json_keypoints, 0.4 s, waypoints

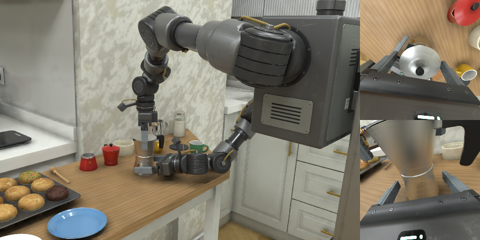R 632 74 34, 90 39 -18, 40 -92 1, 110. L 635 75 124, 0 0 -100, 76 -65 0, 110. Base. Camera -295 873 522, 67 -70 -25, -72 -69 4
{"right": {"points": [523.9, 26.3, 55.9, 605.9, 132.9, 33.3, 658.1, 14.1, 35.1]}, "left": {"points": [635.2, 75.0, 243.7, 684.4, 32.3, 123.8, 586.1, 117.3, 123.7]}, "base": [0.0, 0.0, 0.000]}

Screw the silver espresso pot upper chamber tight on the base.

{"right": {"points": [517.4, 23.6, 56.7, 599.4, 130.2, 34.1, 651.7, 11.5, 35.9]}, "left": {"points": [634.6, 75.6, 251.5, 684.5, 33.9, 131.6, 584.7, 117.0, 131.5]}}
